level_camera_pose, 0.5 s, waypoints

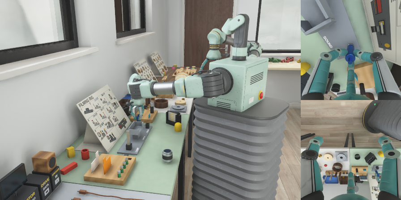R 413 352 1719, -1 100 0, -68 0 -73, 142, tips 0 -82 147, 71 41 147, -71 41 147. L -90 595 1521, 1 100 -2, -99 1 10, 18, tips 0 16 146, 15 -9 146, -16 -9 146. Base. Camera 670, -1 30 95, 100 2 0
R603588680499600500432500427142t500500500i500500500m500500500 L478649630501600498401501510018t500500500i500500500m500500500 B500500500

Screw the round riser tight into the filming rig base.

R603588680500600500432500427142 L478649631499600498478502597003t500477486i470516478m533517476
